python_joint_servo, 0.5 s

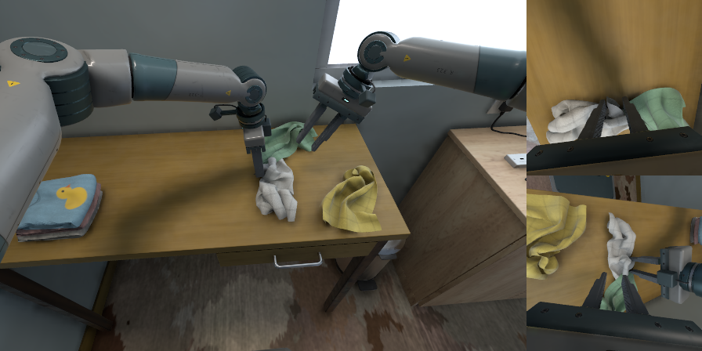R joints 91 45 -94 96 -72 66 -118, 640 -168 961, 0 44 -90, 26 86 43, 36. L joints 94 9 -110 79 -80 67 -20, 649 -36 865, -1 -9 -100, 100 3 -1, 40. Torso joints 697. Base. Head -5 49. Camera 135 -8 1419, 65 -5 -76, -8 -100 0
right.servo_j([1.590, 0.788, -1.643, 1.673, -1.260, 1.160, -2.065])
right.gripper.move(0.036)
left.servo_j([1.635, 0.154, -1.924, 1.382, -1.402, 1.162, -0.358])
left.gripper.move(0.040)
torso.move(0.697)
base.move(0.000, 0.000, 0.000)
head.move(-0.081, 0.851)

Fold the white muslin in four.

left.servo_j([1.616, 0.148, -1.931, 1.371, -1.414, 1.150, -0.359])
head.move(-0.082, 0.851)
